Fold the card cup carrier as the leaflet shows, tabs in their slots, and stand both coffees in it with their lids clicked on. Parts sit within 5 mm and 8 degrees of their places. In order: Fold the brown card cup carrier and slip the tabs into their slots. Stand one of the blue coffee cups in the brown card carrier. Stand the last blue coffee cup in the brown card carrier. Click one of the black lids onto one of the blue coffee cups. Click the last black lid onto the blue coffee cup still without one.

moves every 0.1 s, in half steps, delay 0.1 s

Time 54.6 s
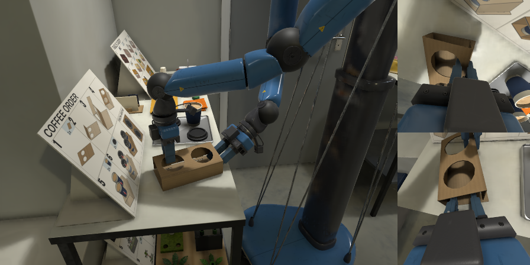C530 R508627415425556465458500591032e575559504 L476620411500600501460499592014e551538403

hold
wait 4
L498510503
L496518505
L498518503
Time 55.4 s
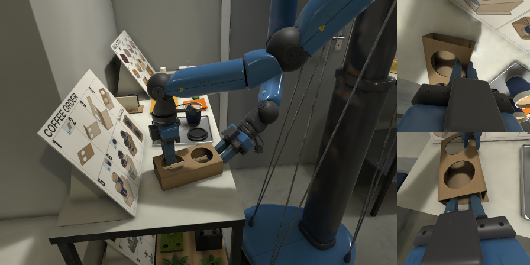C530 R508627415425556465458500591032e575559504 L475620412500600501460499592014e551537403

L499514502
L500510500
L500508497
L500510497
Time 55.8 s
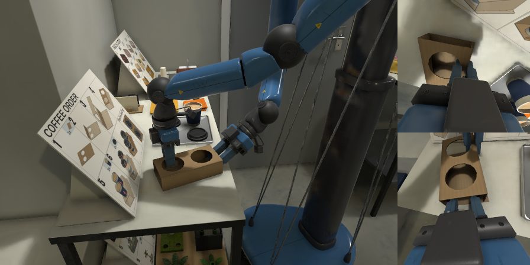C530 R508627415425556465458500591032e575559504 L475623412500600501460499592014e549536403

L500512497
hold
hold
L501510496
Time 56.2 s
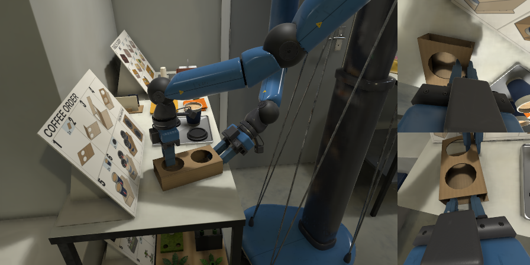C530 R508627416425556465458500591032e575559504 L475623412500600501460499592014e549536403

L502508494
hold
L502510494
hold
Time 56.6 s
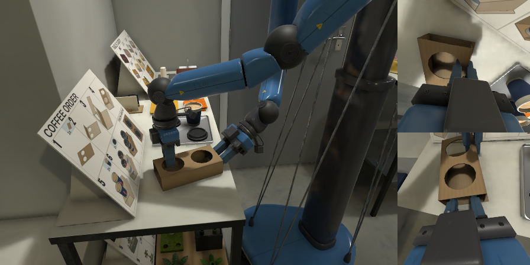C530 R508627416425556465458500591032e575559504 L475623412500600502460498592014e550537403

L501512496
hold
hold
L501506496
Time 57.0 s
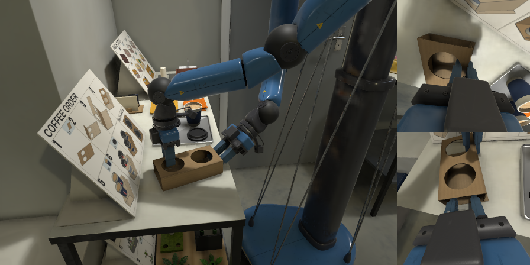C530 R508627416425556465458500591032e575559504 L475623412500600502460498592014e549536403

L500502497
L501498498
L499496502
hold
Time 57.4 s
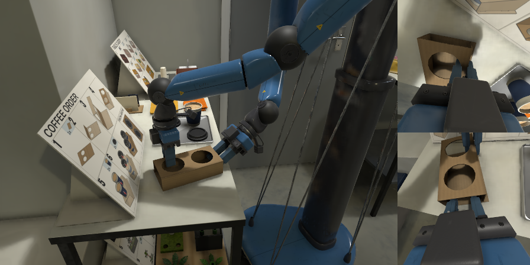C530 R508627415425556465458500591032e575559504 L475623412500600501460499592014e550537403

hold
hold
hold
L498502499
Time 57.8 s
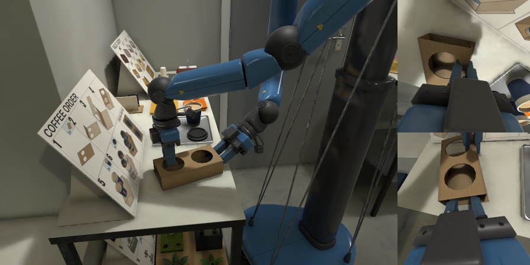C530 R508627415425556465458500591032e575559504 L475623412500600501460499592014e550537403

L498506499
L498506499
L498506499
L498508499
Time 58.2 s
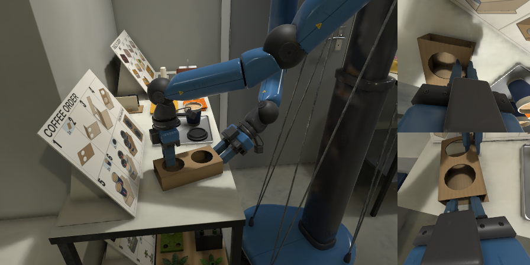C530 R508627415425556465458500591032e575559504 L475623412500600501460499592014e549536403

L498508499
hold
hold
R500508507501494496500 L500504500500500500515
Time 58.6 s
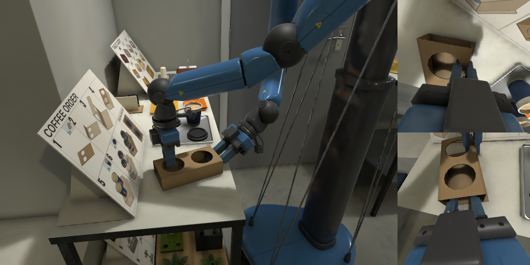C530 R508627416425556465458500591032e575559504 L475623412500600501460499592014e549536403

R504496508502486497500 L500502500500500500512
R522492511502476497500
R536488515501470498500 L500500500
R531484519504480495500
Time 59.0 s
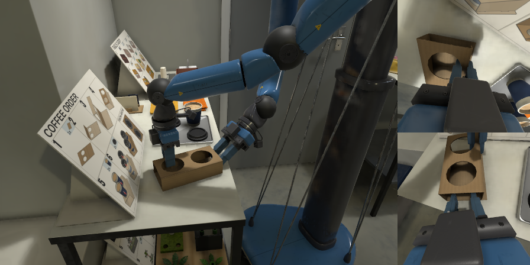C530 R513625418432558454444500583032e579558513 L475623412500600501460499592014e550537403

R514478521504494491540
R501464528509502484540 L500498500
R492448537516504479540 L498494499
R479440542518508473540 L498484499
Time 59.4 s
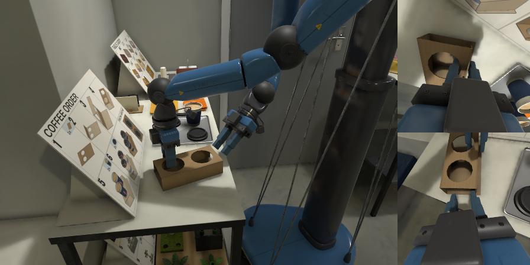C530 R514619423439566457442500582032e582556517 L475623412500600501460499592026e550537403

R465438543519510472540 L501474498500500500540
R453446545518510473540 L508460493500500500540
R444462548518510473533 L513450482500500500540
R434478551517510470500 L529458462500500500540
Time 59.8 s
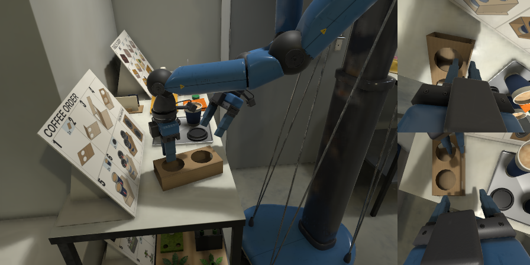C530 R504605435454584472448501586072e585557511 L477614410500600501460499592028e555541402

R427488550517510470500 L542470444500500500540
R423494552517508470500 L552480431500500500540
R423496555517508470500 L557484425498500499537
R423496555517510470500 L559486425
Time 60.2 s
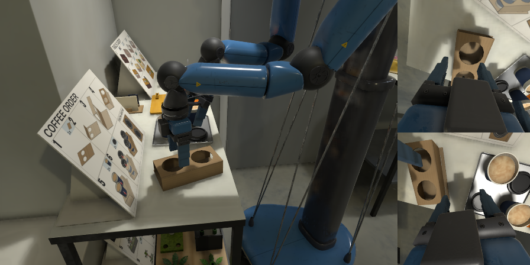C530 R488603446473595484453502588087e571559497 L488608396500600501460499592086e568549396

R423494555517510470500 L559484425
R427494553516508472500 L558484423
R434494548515508474500 L558486423
R451494535513506480500 L555486427
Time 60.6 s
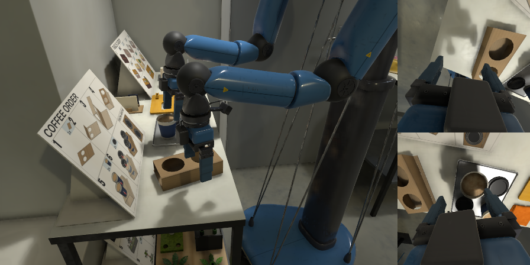C530 R474603456492600495458501591093e554556490 L499605381500600501460499592094e577553392

R469494524508504489500 L552486434
R486498512504502495500 L540490450
L527494468
L512496484497500500500
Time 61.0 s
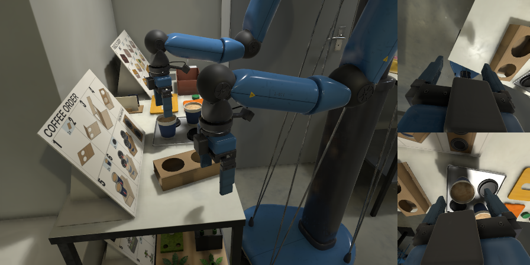C530 R468602460500600500460500592093e543553487 L509603368500600501460499592094e585555390

hold
L500500500
hold
hold
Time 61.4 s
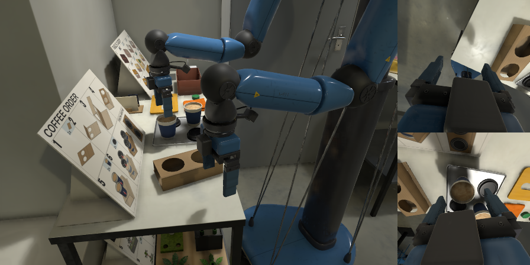C530 R468602460500600500460500592093e543553487 L510602367500600500461500592094e586555390

hold
hold
L503498500
hold
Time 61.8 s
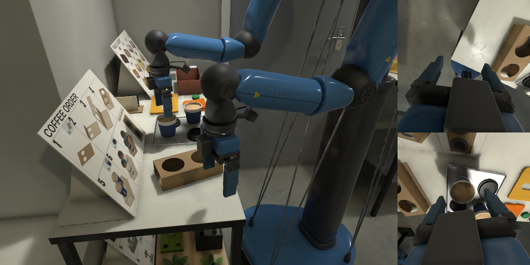C530 R468602460500600500460500592093e543553487 L510602367500600500460500592094e586556390

hold
hold
R504514498
R508530499501500498500
R508544499
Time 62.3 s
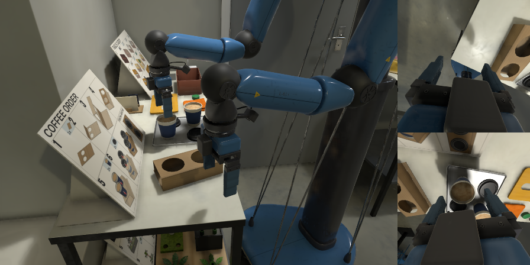C530 R468603460500600500460500592093e543553487 L510602367500600500460500592094e586556390

R506550499
R504542501
R503528500
R501514498
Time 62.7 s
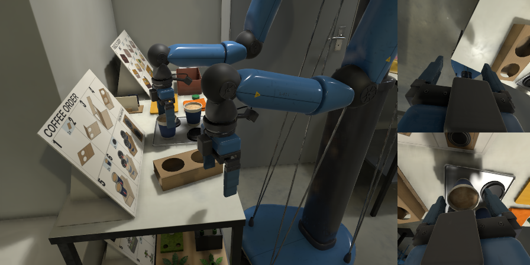C530 R469613460501600500460500592093e544553487 L510602367500600500460500592094e586556390

R500504500
hold
R502500501500500500475
hold
hold
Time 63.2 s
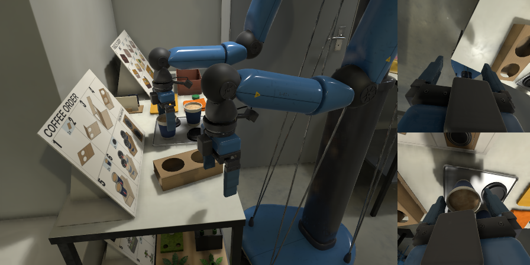C530 R469615460501600500460500592093e544553487 L510602367500600500460500592094e586556390

hold
hold
hold
hold
R500498500500500500494
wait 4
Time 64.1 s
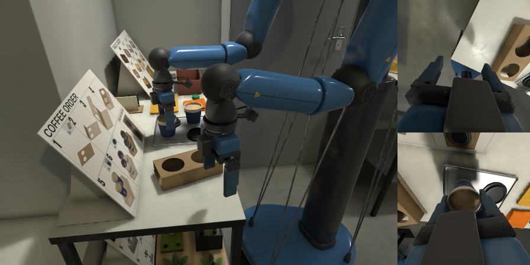C530 R469615460501600500460500592072e544553487 L510602367500600500460500592094e586556390

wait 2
R501488498
R502476494
R503468480
R506462462
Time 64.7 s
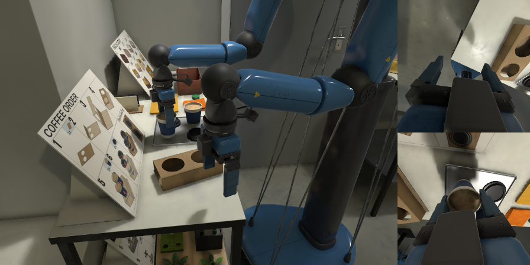C530 R470612459500600500460500592072e544553487 L510602367500600500460500592094e586556390

R510462440
R513466422
R513472412
R514478408
